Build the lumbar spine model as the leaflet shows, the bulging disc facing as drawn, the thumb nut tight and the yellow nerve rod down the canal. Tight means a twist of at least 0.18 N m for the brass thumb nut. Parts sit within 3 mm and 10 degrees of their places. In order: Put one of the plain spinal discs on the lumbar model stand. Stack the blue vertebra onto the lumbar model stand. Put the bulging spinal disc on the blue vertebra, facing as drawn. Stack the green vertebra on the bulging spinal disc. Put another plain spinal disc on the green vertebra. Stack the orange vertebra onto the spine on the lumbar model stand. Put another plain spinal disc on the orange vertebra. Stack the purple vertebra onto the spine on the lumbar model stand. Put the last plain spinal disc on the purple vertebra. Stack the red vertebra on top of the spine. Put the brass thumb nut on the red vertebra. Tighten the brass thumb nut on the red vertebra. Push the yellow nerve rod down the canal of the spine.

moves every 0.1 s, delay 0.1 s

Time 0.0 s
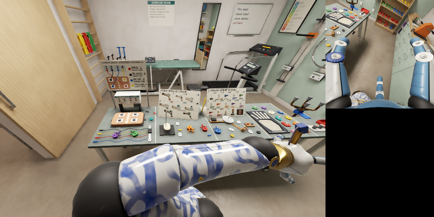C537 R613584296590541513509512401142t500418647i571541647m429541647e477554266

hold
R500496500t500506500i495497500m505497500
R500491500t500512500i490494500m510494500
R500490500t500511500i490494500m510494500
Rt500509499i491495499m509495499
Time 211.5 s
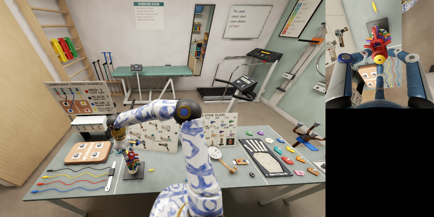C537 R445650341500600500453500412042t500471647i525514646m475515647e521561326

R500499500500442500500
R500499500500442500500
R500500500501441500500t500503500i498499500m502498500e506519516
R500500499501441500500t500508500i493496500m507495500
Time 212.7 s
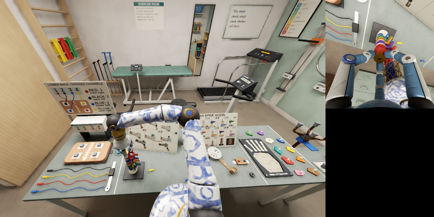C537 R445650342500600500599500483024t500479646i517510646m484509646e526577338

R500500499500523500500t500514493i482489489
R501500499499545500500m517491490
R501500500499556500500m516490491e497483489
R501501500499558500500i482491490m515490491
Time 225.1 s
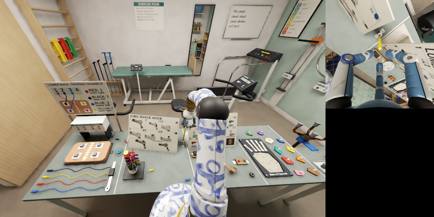C537 R546651396500600500592500539026t500478645i518511645m482510645e538556321

R497517502t500498501i503502502m497502502
R498513501i502501501
R499511500m497502502
R500511500i501500501
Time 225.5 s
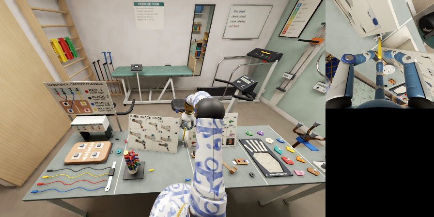C537 R545657397500600500592500539029t500477646i519511646m480511646e538558324

R500508500
hold
hold
R500498501t500501501i499499500m502499500
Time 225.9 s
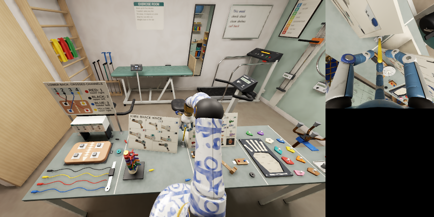C537 R545660397500600500592500539031t500477646i520511647m480512647e538559325

Rt500504501i495497500m505497500
R500499501t500505500
Rt500506500i495497500m505497500
Rt500506500i495497500m505497500
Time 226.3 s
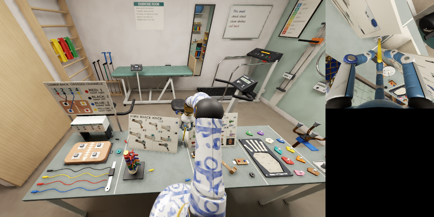C537 R545660397500600500592500539022t500481647i516509647m484509647e538559325

Rt500506500i495497500m505497500
Rt500506499i495497499m506497499
Rt500506499i495497499m506497499
R500498500t500504500i497499500m503498500
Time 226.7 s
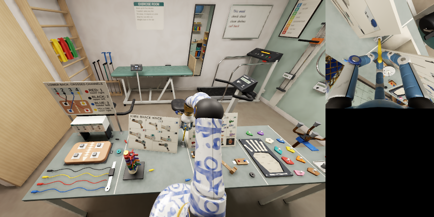C537 R545660397500600500592500539009t500488647i511506647m489506647e538559325

R500490500t500507497i490495495m509494495
R500482500t500513492i482490487m518489487
R500478500t500518488i476486481m524486481
R500476500
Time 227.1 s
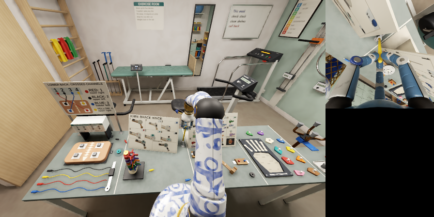C537 R545656397500600500592500539006t500490647i510506647m490505647e538558323

R500475500i477487483m523488483
R500474498
R498470490500499500500
R496467480500497500500
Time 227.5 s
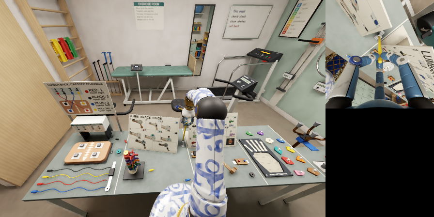C537 R544644397500600500592500539005t500490646i510505646m491505646e537553318

R492465466500496500500
R488465457499495500500
R478466455499494500500
R469469459499493500500
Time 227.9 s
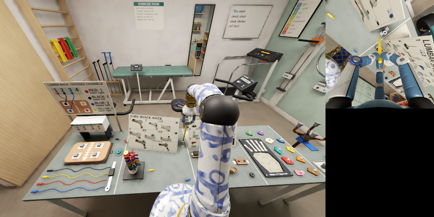C537 R541631385500600501590499544005t500490646i510505646m491505646e536545306

R461472464499494500500
R457474467498494500500
R453475469499494500500
R452476471499494500500
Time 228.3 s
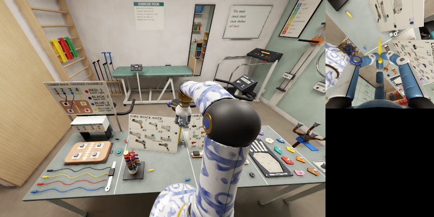C537 R524618368501600501585499553005t500490646i510505646m491505646e531537286

R451476472499494500500
R450477473499494501500
R448478474499494501500
R447480476499494501500
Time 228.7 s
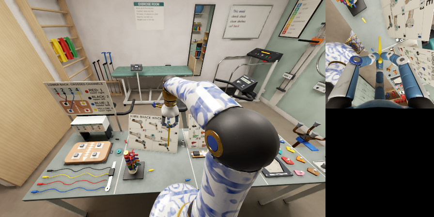C537 R503608356500600501580499560005t500490646i510505646m491505646e528535277

R444482480499494500500
R443484483499494500500
R442486486499494501500
R442487487499494501500
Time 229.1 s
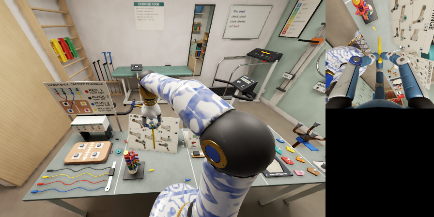C537 R480600348501600501575499567005t500490646i510505646m491505646e524536280

R443487488500494501500
R446488489500495501500
R456490491500496501500
R468493493500497501500
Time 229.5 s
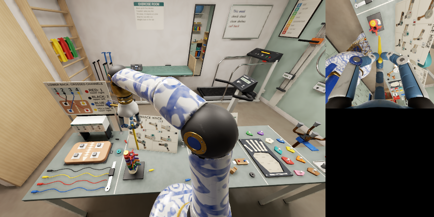C537 R460596344501600501570499572005t500490646i510505646m491505646e518538287

R484496496
hold
R500500500
hold
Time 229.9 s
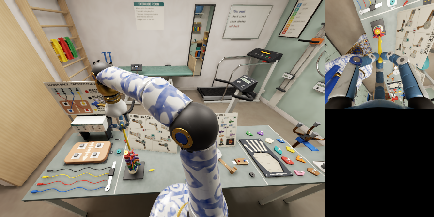C537 R451594342500600501568499573005t500490646i510505646m491505646e514540290

R500501500
R500506499
R500511498
R500515497500500499500
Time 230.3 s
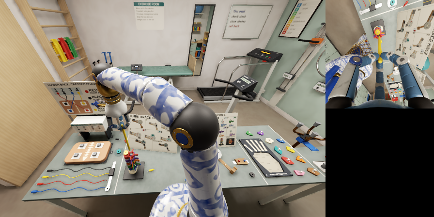C537 R451595342500600501568499573005t500490646i510505646m491505646e514540290

R500515498
R501513498
R501511499
R501510500
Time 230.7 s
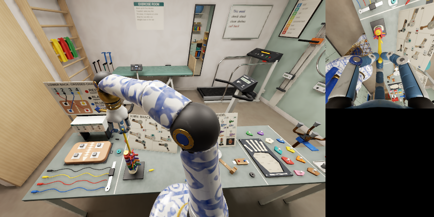C537 R451601341501600501568499573005t500490646i510505646m491505646e514540289

R500511500
R500511500
R500509500
R500505500
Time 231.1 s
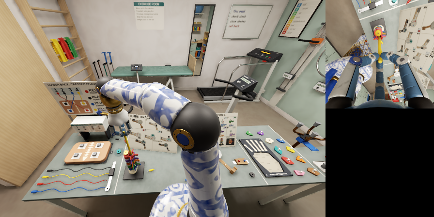C537 R451606341501600501568499573005t500490646i510505646m491505646e515540290

R500502500
hold
hold
R500511500
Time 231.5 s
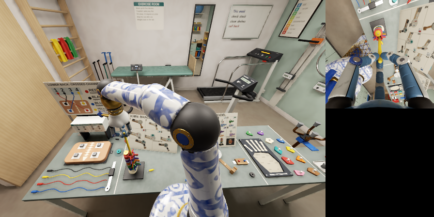C537 R451607341501600501568499573005t500490646i510505646m491505646e515540290

R500522500
R501530500
R501533499
R501535499e499503509
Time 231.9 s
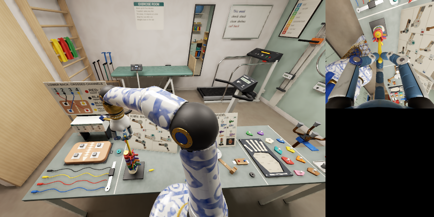C537 R451617341501600501568499573005t500490646i510505646m491505646e514540291

R500535500
R500535501
R500534500
R501530499
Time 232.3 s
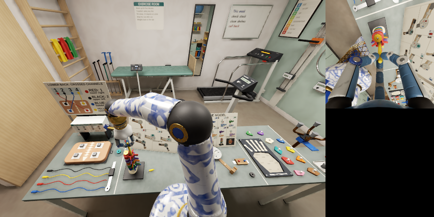C537 R451630341501600500568499573005t500490646i510505646m491505646e513542294

R501524499
R500518500
R500513500
R500507500
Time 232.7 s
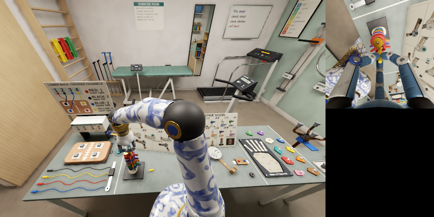C537 R451641341501600501568499573005t500490646i510505646m491505646e511544298

hold
hold
hold
R501501500500500501500
R500502501
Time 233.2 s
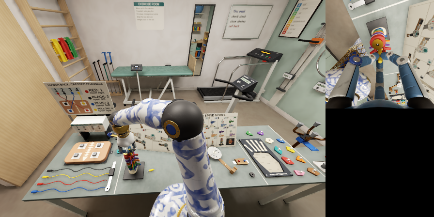C537 R451643341501600501568499573005t500490646i510505646m491505646e511544298

R500503501500500501500
R500503501500500501500
R501502500
R501502500i478486483m523489483
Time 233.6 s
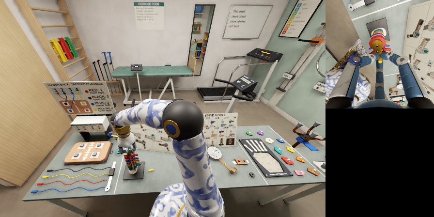C537 R451645341500600501568500573005t500490646i510505646m491505646e511544298

R500502500
R500503500
R500503500
hold
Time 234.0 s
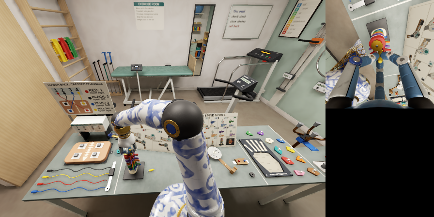C537 R451646341499600501568500573005t500490646i510505646m491505646e510544299

R500501500
Rt500513493i482490489m518491489
Rt500504498i494496497m506497497
Rt500499500i501500500m499500500
Rt500499500i501500500m499501500
Rt500499500i501501500m499501500
Rt500498500i501501500m499501500
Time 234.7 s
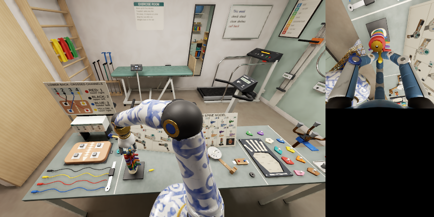C537 R451646341499600501568500573009t500488646i512506647m490506647e510544299

Rt500494500i504503500m495503500
Rt500490500i509506500m491505500
Ri507505500
hold
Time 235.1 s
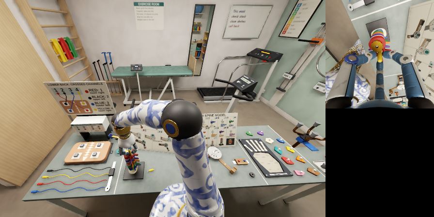C537 R451646341499600501568500573026t500479646i519510647m482510646e510544299

hold
hold
hold
hold
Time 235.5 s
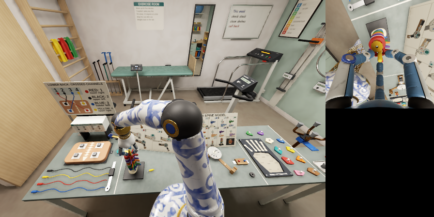C537 R451646341499600501568500573030t500477646i520511647m480512647e510544299

hold
hold
hold
hold
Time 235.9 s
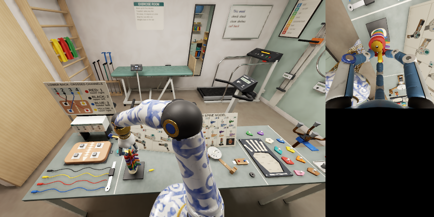C537 R451646341499600501568500573030t500477646i520511647m480512647e510544299

hold
hold
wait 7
R500490500
R501480499t500497500i502501500m497501500
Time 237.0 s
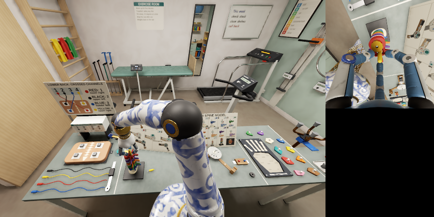C537 R451645341500600501568500573030t500477646i520511647m480512647e511544298

R504475496501500502500t500491500i507504500m493504500
R508474493503500504500t500486500i512507500m488507500
R514474488507500507500t500488500i511506500m489506500
R519475482509500509500i507504500m493504500
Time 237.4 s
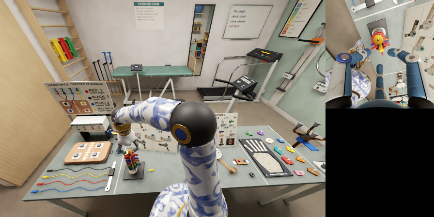C537 R454634338494600506568500574054t500465646i530517647m470517647e517539288

R523475479510500510500
R523477480510500510500
R519481484508500508500
R513486488505500506500
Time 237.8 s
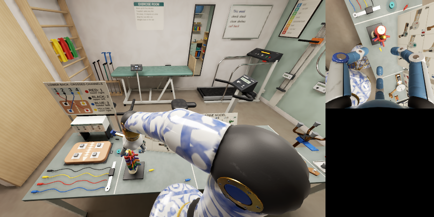C537 R462624331479596520568499574060t500462646i533519647m467519647e528534264

R506493495503500503500
R502497499
hold
R500500500
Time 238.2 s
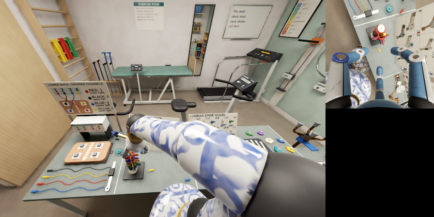C537 R464622329477595523568499574060t500462646i533519647m467519647e531534258

hold
hold
hold
R500500499
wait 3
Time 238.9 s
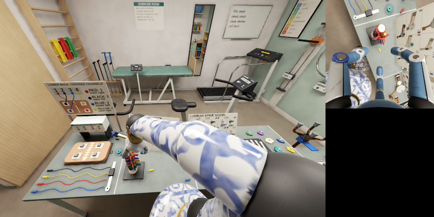C537 R464622329477595522568499574060t500462646i533519647m467519647e530534258

hold
hold
hold
hold
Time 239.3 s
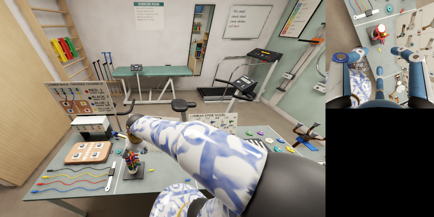C537 R464622329477595522568499574060t500462646i533519647m467519647e530534258

hold
hold
hold
hold
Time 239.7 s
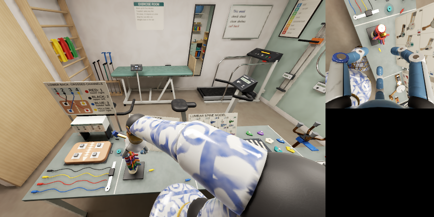C537 R464623329477595522568499574060t500462646i533519647m467519647e530534258

done
